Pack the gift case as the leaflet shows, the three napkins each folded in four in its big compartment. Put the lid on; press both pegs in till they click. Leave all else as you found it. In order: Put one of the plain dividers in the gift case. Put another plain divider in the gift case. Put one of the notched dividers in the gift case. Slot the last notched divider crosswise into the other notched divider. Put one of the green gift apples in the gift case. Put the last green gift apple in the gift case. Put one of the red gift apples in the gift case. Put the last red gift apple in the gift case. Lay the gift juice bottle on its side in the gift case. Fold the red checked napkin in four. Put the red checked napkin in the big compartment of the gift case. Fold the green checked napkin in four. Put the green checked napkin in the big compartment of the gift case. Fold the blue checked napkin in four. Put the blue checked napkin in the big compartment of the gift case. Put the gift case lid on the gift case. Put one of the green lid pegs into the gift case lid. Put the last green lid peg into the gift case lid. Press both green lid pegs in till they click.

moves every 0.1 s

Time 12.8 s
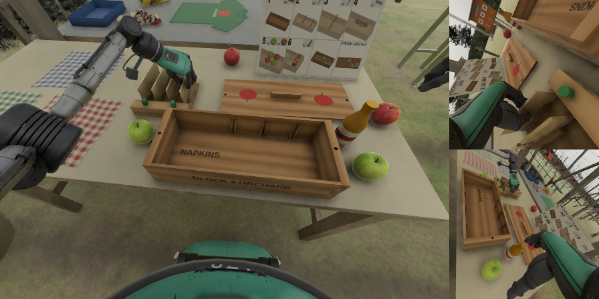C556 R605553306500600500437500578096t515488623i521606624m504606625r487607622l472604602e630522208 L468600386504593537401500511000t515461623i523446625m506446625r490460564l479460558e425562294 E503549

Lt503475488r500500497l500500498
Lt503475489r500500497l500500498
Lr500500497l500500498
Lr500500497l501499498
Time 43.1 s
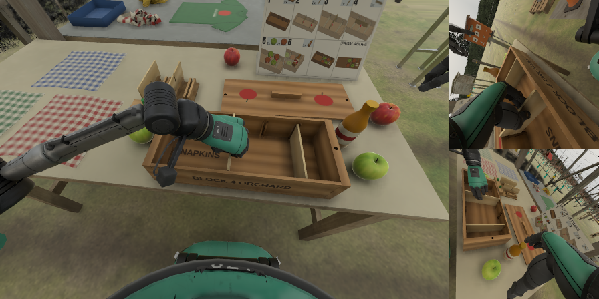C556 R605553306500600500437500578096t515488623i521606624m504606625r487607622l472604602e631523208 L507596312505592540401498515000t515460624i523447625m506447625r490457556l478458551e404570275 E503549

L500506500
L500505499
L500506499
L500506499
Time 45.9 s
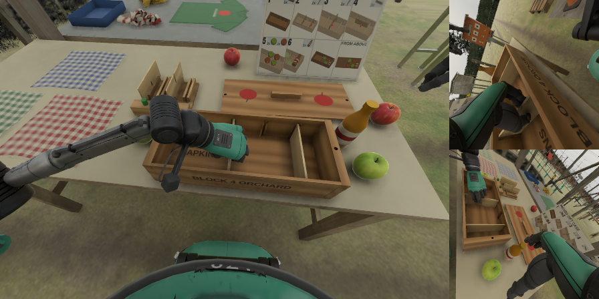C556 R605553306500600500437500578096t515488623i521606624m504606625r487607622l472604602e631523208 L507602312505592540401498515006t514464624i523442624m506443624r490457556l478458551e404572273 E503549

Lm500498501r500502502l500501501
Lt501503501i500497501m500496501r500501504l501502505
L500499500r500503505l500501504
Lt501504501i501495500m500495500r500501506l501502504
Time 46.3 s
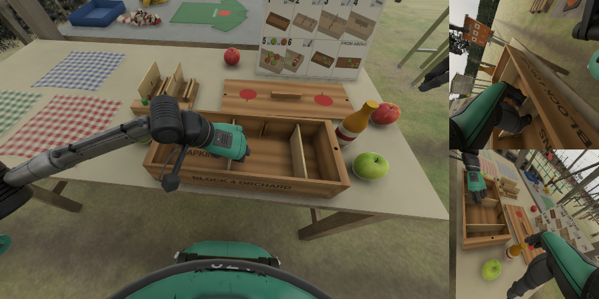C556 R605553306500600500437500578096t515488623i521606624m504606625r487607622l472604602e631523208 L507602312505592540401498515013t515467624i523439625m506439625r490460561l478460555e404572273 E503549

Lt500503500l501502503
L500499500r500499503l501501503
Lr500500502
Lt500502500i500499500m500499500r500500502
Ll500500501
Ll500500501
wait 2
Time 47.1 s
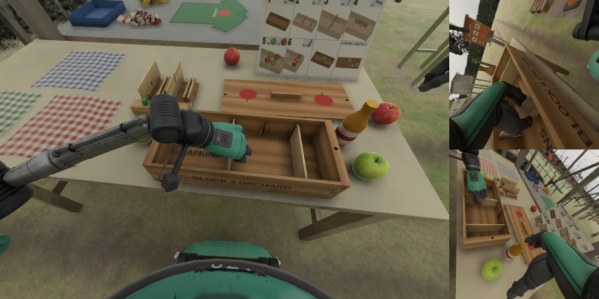C556 R605553306500600500437500578096t515488623i521606624m504606625r487607622l472604602e631523208 L507601312505592540401498515020t515471624i524436625m506435625r490460566l479461559e404572273 E503549

L500496500
L500491500
L500483500
L500476500
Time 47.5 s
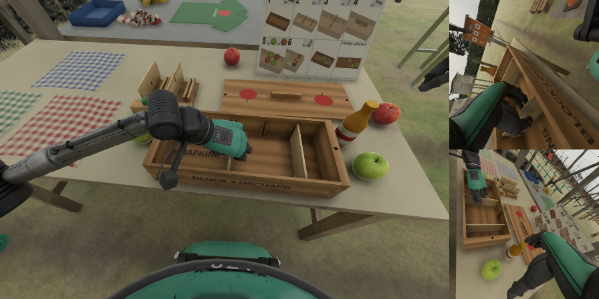C556 R605553306500600500437500578096t515488623i521606624m504606625r487607622l472604602e631523208 L507598312505592540401498515020t515471624i524436625m506435625r490460566l479461559e404571274 E503549

L498470504
L495468508
L489470516
L484474524
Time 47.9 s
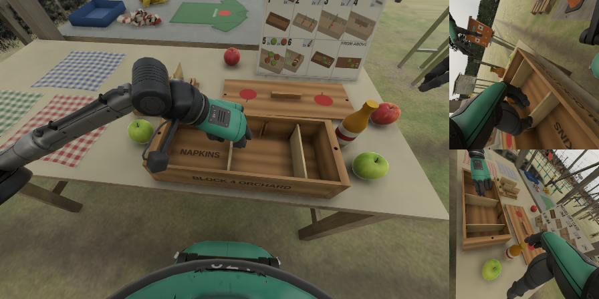C556 R605553306500600500437500578096t515488623i521606624m504606625r487607622l472604602e631523208 L505586315505592540401499515020t515471624i524436625m506435625r490460566l479461559e404567278 E503549

L478481532
L475487537
L473494540499499500500
L472498541
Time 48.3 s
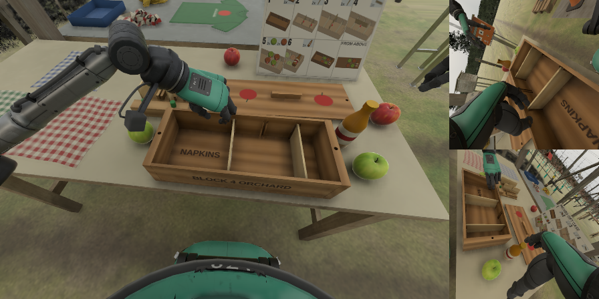C556 R605553306500600500437500578096t515488623i521606624m504606625r487607622l472604602e631523208 L496580328505592539401499515021t515471624i524436625m506435625r490460566l479461559e401562278 E503549

L471501541
L472501541500499500500
L472501541
L472500541500499500500
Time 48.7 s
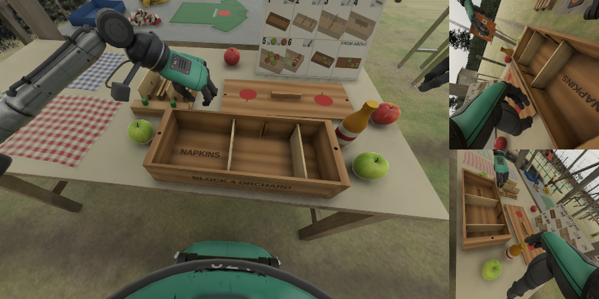C556 R605553306500600500437500578096t515488623i521606624m504606625r487607622l472604602e631523208 L484581345505592538401500514021t515471624i524436625m506435625r490460566l479461559e401561279 E503549

L472501541
L472501541500499500500
L472501542500498500500
L472501541
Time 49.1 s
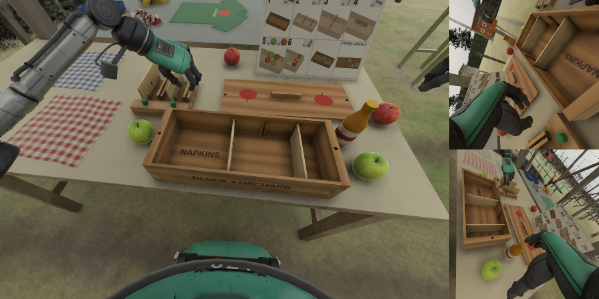C556 R605553306500600500437500578096t515488623i521606624m504606625r487607622l472604602e631523208 L473581361505592538401500512021t515471624i524436625m506435625r490460566l479461559e404560282 E503549

L473501541500499501500
L473502539500499501500
L475505537
L477509535500499500500
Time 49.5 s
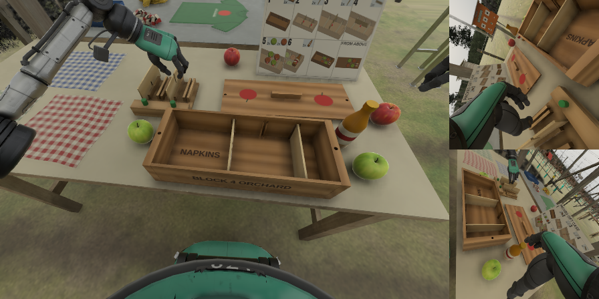C556 R605553306500600500437500578096t515488623i521606624m504606625r487607622l472604602e631523208 L462582377504593537401500511021t515471624i524436625m506435625r490460566l479461559e411557289 E503549

L482513529
L486515522
L491517514
L495517508
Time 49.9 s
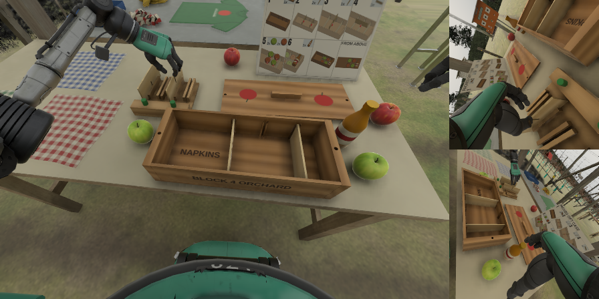C556 R605553306500600500437500578096t515488623i521606624m504606625r487607622l472604602e631523208 L456588386505593537401500511021t515471624i524436625m506435625r490460566l479461559e418554294 E503549

L498517503
L499517500
L500517499
L500515500
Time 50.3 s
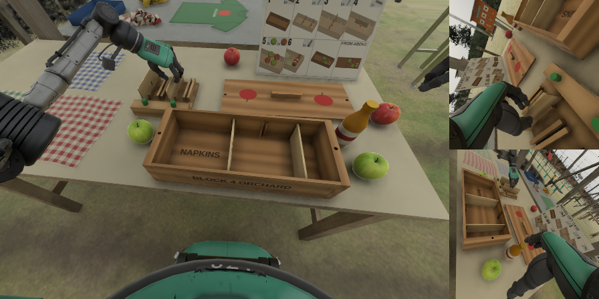C556 R605553306500600500437500578096t515488623i521606624m504606625r487607622l472604602e631523208 L456595387504593537401500511021t515471624i524436625m506435625r490460566l479461559e420557294 E503549

L500513500
L500511500
L500508499
L500504500
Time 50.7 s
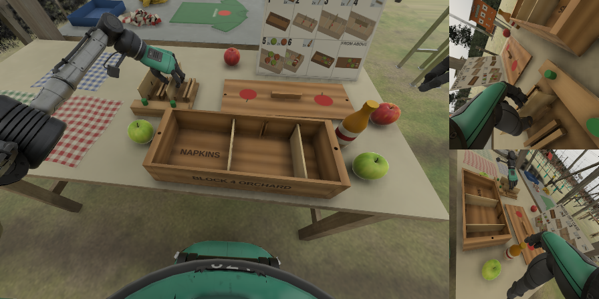C556 R605553306500600500437500578096t515488623i521606624m504606625r487607622l472604602e631523208 L456600387504593537401500511021t515471624i524436625m506435625r490460566l479461559e420558293 E503549

hold
L500500500
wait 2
Lt500495500i500504500m500505500
hold
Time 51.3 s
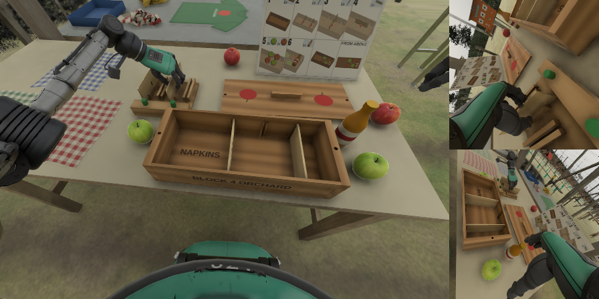C556 R605553306500600500437500578096t515488623i521606624m504606625r487607622l472604602e631523208 L456600387504593537401500511019t515470624i524437625m506437625r490460566l479461559e420558293 E503549

Li500504500m500505500
Lt500496500i500504500m500505500
Li500504500m500505500
Lt500496500i500504500m500505500
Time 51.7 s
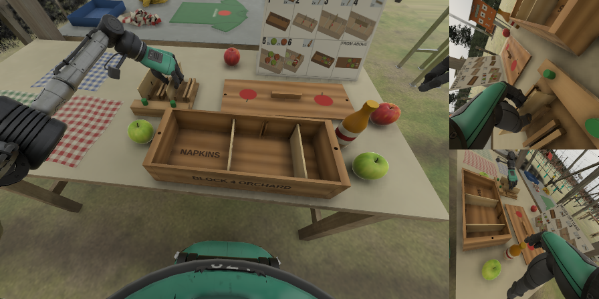C556 R605553306500600500437500578096t515488623i521606624m504606625r487607622l472604602e631523208 L456600387504593537401500511007t515465624i524442625m506444625r490460566l479461559e420558293 E503549

Lt500496500i500505500m500505500
Lt500496500i500505500m500505500
Lt500501500i500505500m500500499
Lt502478491i497509496m499510494r500500499l500500499
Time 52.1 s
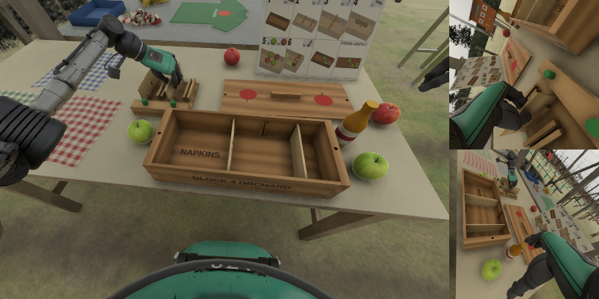C556 R605553306500600500437500578096t515488623i521606624m504606625r487607622l472604602e631523208 L456600387504593537401500511002t515464625i525447626m506447626r490460566l479461559e420558293 E503549

Lt506457475i495518490m498520487r500500497l500500498
Lt510447459i493526483m498526481l501500497
Lt510449461r500500497
Li495527483m497527481r500500497l501499497
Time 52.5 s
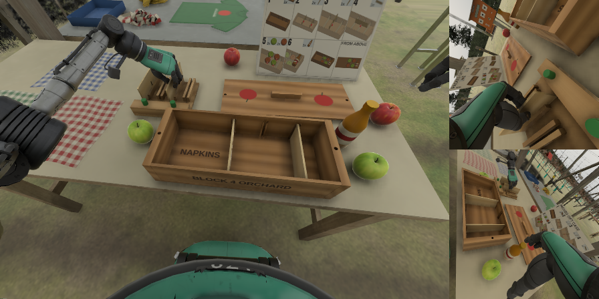C556 R605553306500600500437500578096t515488623i521606624m504606625r487607622l472604602e631523208 L456600387504593537401500511000t515460623i523447625m506447625r490460563l479461556e420558293 E503549

Li494527484
Lr500500497l500500498
Ll500500498
Lr499500497l500500498
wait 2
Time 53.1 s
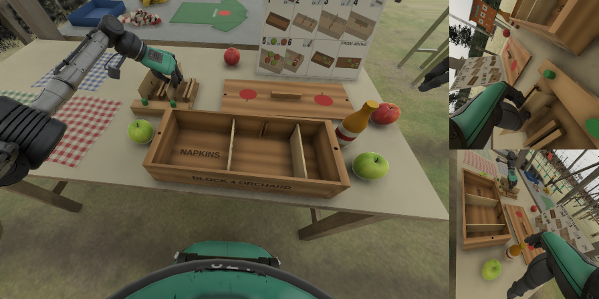C556 R605553306500600500437500578096t515488623i521606624m504606625r487607622l472604602e631523208 L456600387504593537401500511000t515460623i523447625m506447625r490460558l479460552e420558293 E503549

L499498500r500499499l500499499
L499494500e497495501
L500489500
L500483499r500499499l500499499
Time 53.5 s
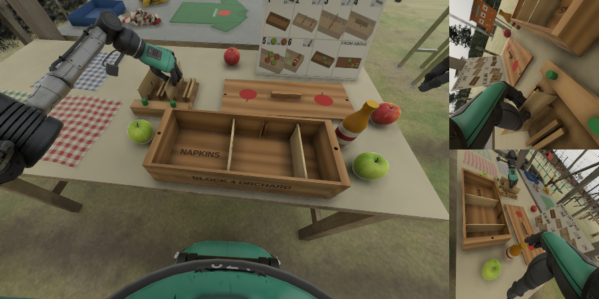C556 R605553306500600500437500578096t515488623i521606624m504606625r487607622l472604602e631523208 L456597387504593537401500511000t515460623i523447625m506447625r490459557l478459551e419557293 E503549

L500476498
L500469497
L503465492r500499499
L507465486
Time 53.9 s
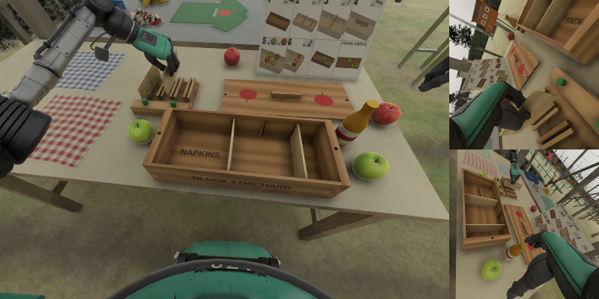C556 R605553306500600500437500578096t515488623i521606624m504606625r487607622l472604602e631523208 L456585385504593537401500511000t515460623i523447625m506447625r490458556l478459551e417554293 E503549

L512467479
L517470474
L521477469e483500490
L525483467e484501489
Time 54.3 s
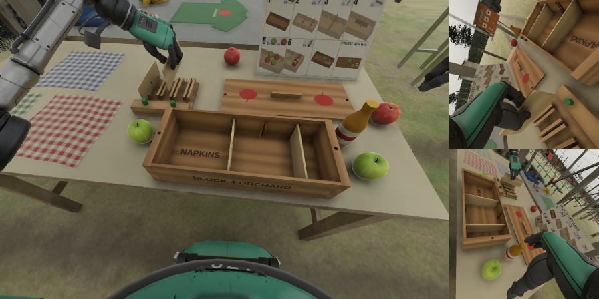C556 R605553306500600500437500578096t515488623i521606624m504606625r487607622l472604602e631523208 L463574374504593538401499511000t515460623i523447625m506447625r490458556l478459551e410554289 E503549

L529491466
L532495467
L533498467
L533499467
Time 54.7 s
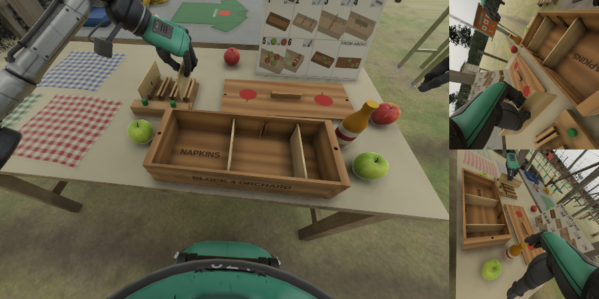C556 R605553306500600500437500578096t515488623i521606624m504606625r487607622l472604602e631523208 L476573361504593538401500511000t515460623i523447625m506447625r490458556l478459551e406556286 E503549

L533500466
L534500466
L534500466
L534500467t508451462
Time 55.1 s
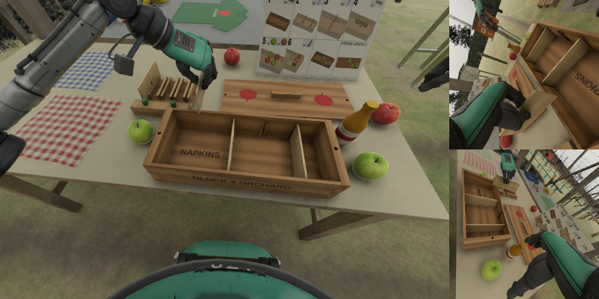C556 R605553306500600500437500578096t515488623i521606624m504606625r487607622l472604602e631523208 L490573348503593537401499511000t515460623i523447625m506447625r490458556l478459551e406558285 E503549

L533499467
L533499467
L534499466
L534499467e512501508
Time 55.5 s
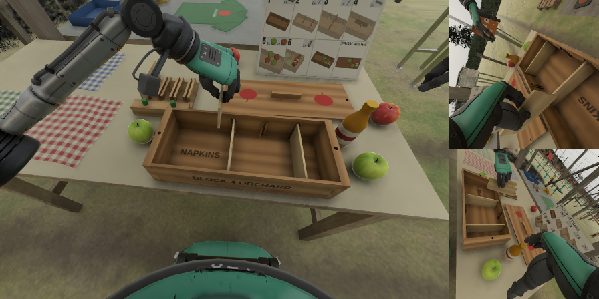C556 R605553306500600500437500578096t515488623i521606624m504606625r487607622l472604602e631523208 L503573335504593537401500511000t515460623i523447625m506447625r490458556l478459551e410560286 E503549

L533499467
L533499467
L533500466
L533500466
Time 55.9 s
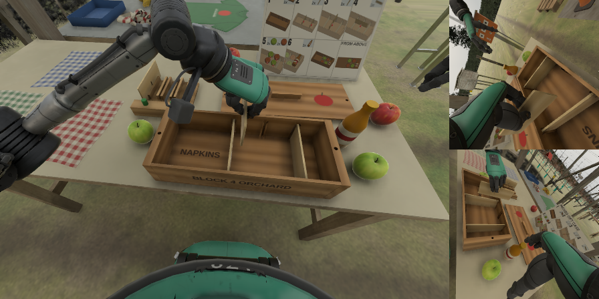C556 R605553306500600500437500578096t515488623i521606624m504606625r487607622l472604602e631523208 L517573322504593537401500511000t515460623i523447625m506447625r490458556l478459551e416561290 E503549

L532500468
L530501471
L524503476
L517506482
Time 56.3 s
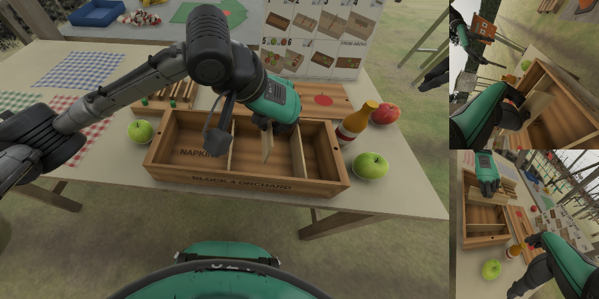C556 R605553306500600500437500578096t515488623i521606624m504606625r487607622l472604602e631523208 L528574311503593537401499511000t515460623i523447625m506447625r490458556l478459551e426562294 E503549

L509508489
L504509495
L501506499
L500504500
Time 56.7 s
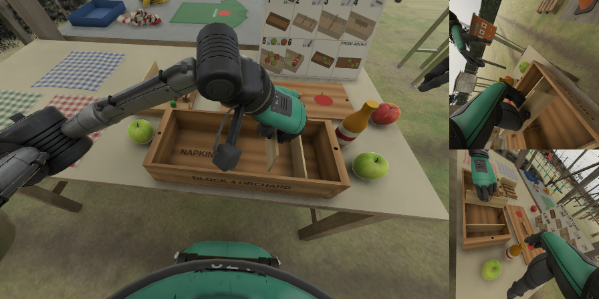C556 R605553306500600500437500578096t515488623i521606624m504606625r487607622l472604602e631523208 L530577309504593537401500511000t515460623i523447625m506447625r490458556l478459551e428564294 E503549

hold
hold
hold
L500500500500501499500
L500502500500501498500
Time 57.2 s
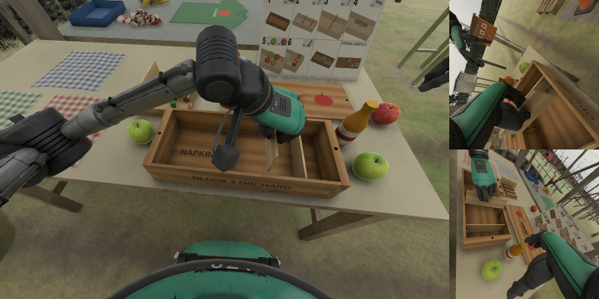C556 R605553306500600500437500578096t515488623i521606624m504606625r487607622l472604602e631523208 L530577309505593537401500511000t515460623i523447625m506447625r490458556l478459551e427564294 E503549

L500503499501501497500
L500503499501501496500
L500504500501501497500
L500505500501501498500
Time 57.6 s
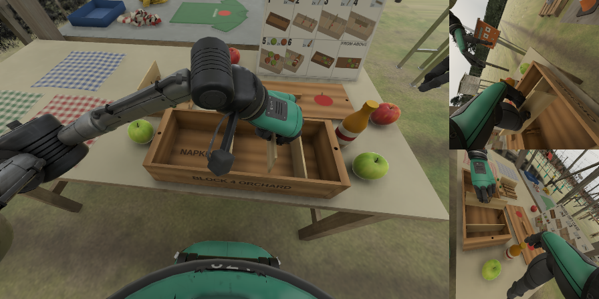C556 R605553306500600500437500578096t515488623i521606624m504606625r487607622l472604602e631523208 L530579309509592538401504513000t515460623i523447625m506447625r490458556l478459551e425566292 E503549

L500505499501501499500
L500505499
L500506500t508451463i493526484
L500506500
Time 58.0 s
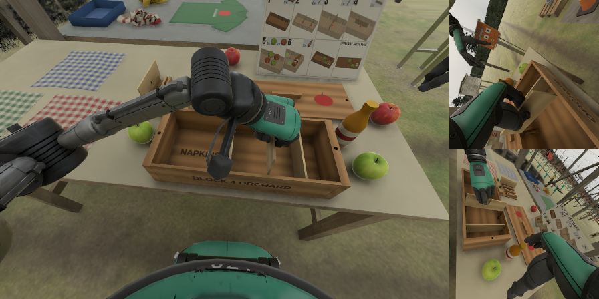C556 R605553306500600500437500578096t515488623i521606624m504606625r487607622l472604602e631523208 L530581309510592539401505513000t515460623i524447625m506447625r490458556l478459551e424567291 E503549

L500499499
hold
hold
hold
hold
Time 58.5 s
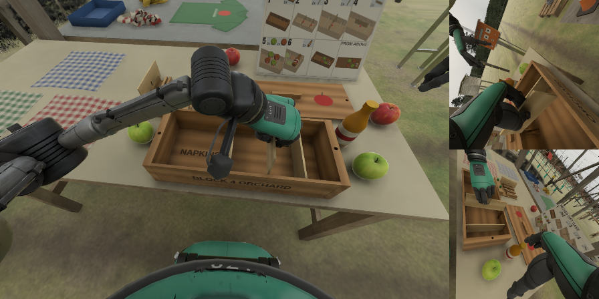C556 R605553306500600500437500578096t515488623i521606624m504606625r487607622l472604602e631523208 L530581309510592539401505513000t515460623i524447625m506447625r490458556l478459551e424567291 E503549

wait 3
L499500500
L499500500500499500500
hold
L500501500501499500500
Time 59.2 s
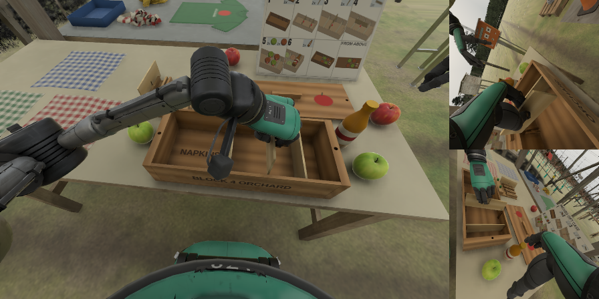C556 R605553306500600500437500578096t515488623i521606624m504606625r487607622l472604602e631523208 L530581309509592539401505512000t515460623i524447625m506447625r490458556l478459551e424567291 E503549

L500503500
L500505500
L500506500
L500499499
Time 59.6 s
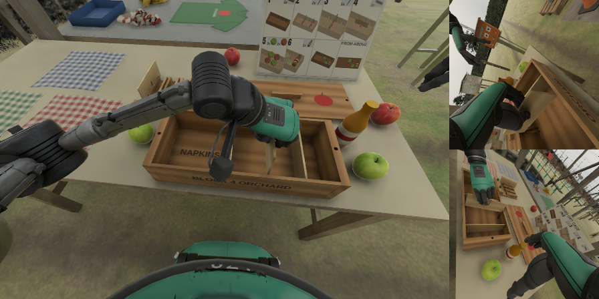C556 R605553306500600500437500578096t515488623i521606624m504606625r487607622l472604602e631523208 L530582310509591540401505512000t515460623i524447625m506447625r490458556l478459551e424568290 E503549

hold
hold
hold
hold
hold
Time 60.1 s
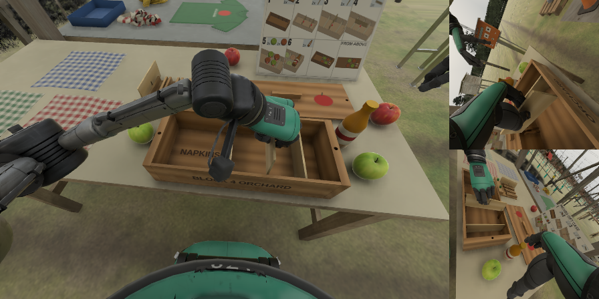C556 R605553306500600500437500578096t515488623i521606624m504606625r487607622l472604602e631523208 L530581309509591539401505512000t515460623i524447625m506447625r490458556l478459551e424568291 E503549

hold
L500501500
L500503500
L500504500
L500505500
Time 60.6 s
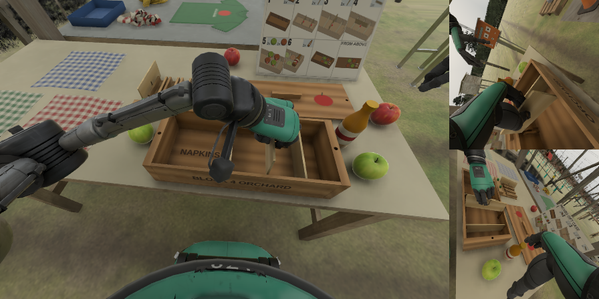C556 R605553306500600500437500578096t515488623i521606624m504606625r487607622l472604602e631523208 L530582309509591539401505512000t515460623i524447625m506447625r490458556l478459551e424568290 E503549

L500505500
L500506500
L499505500t509452464m497528480
L499506499
